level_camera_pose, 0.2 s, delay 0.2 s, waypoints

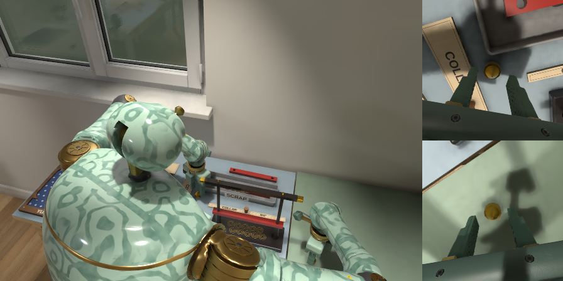R 327 989 594, 0 100 -1, 54 1 84, 44. L -69 987 889, 0 100 0, 72 0 -69, 44. Base. Camera 1032, -1 64 77, 100 1 0
R582747398500600499554501584044 L483747472500600500572500431044 B500500500

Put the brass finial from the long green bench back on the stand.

R582754398500600499560501580000 L483754472500600500567500426000
